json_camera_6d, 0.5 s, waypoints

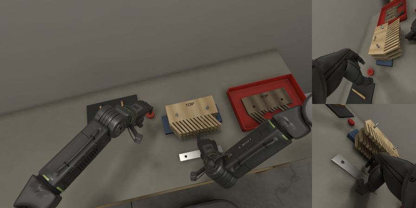R 176 186 770, 11 43 90, -18 -88 44, 24, tips 13 14 90, 13 65 91, 5 37 62, -8 34 55, -18 33 50. L -36 52 718, 12 43 90, -55 78 -30, 30, tips 12 -10 104, 12 -68 106, 6 -36 62, -8 -34 55, -18 -33 50. Base. Camera 814, -11 -43 -90
{"right": {"position": [0.176, 0.186, 0.770], "rotation": [-0.977, 0.213, 0.019, -0.183, -0.879, 0.441], "gripper": 0.024, "thumb": [0.013, 0.014, 0.090], "index": [0.013, 0.065, 0.091], "middle": [0.005, 0.037, 0.062], "ring": [-0.008, 0.034, 0.055], "little": [-0.018, 0.033, 0.050]}, "left": {"position": [-0.036, 0.052, 0.718], "rotation": [0.827, 0.459, -0.325, -0.551, 0.779, -0.299], "gripper": 0.030, "thumb": [0.012, -0.010, 0.104], "index": [0.012, -0.068, 0.106], "middle": [0.006, -0.036, 0.062], "ring": [-0.008, -0.034, 0.055], "little": [-0.018, -0.033, 0.050]}, "base": [0.000, 0.000, 0.000]}

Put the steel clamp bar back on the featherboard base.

{"right": {"position": [0.179, 0.197, 0.796], "rotation": [-0.977, 0.213, 0.019, -0.183, -0.878, 0.442], "gripper": 0.022, "thumb": [0.014, 0.017, 0.090], "index": [0.014, 0.060, 0.091], "middle": [0.005, 0.037, 0.062], "ring": [-0.009, 0.034, 0.054], "little": [-0.018, 0.032, 0.050]}, "left": {"position": [-0.036, 0.052, 0.718], "rotation": [0.827, 0.460, -0.325, -0.551, 0.779, -0.299], "gripper": 0.029, "thumb": [0.012, -0.010, 0.104], "index": [0.012, -0.069, 0.106], "middle": [0.006, -0.036, 0.062], "ring": [-0.008, -0.034, 0.055], "little": [-0.018, -0.033, 0.049]}, "base": [0.000, 0.000, 0.000]}
